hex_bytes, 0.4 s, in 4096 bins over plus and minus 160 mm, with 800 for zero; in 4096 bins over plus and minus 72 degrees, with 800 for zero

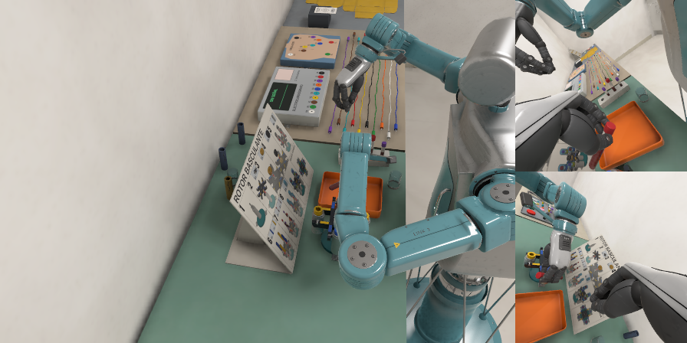R 214 719 1033, -3 100 -7, -87 -6 -48, 0, tips 15 42 124, 24 51 126, 6 51 125. L 233 847 888, 10 99 2, -6 3 -100, 10, tips 15 -34 124, 24 -61 126, 6 -56 124. Base. Camera 1020, -4 68 73, 100 6 0

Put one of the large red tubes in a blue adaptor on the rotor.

800800800800800800FFF8008008008008008008008008007369AF58C8189AB7F1FFF800800800800800800800800800800800800
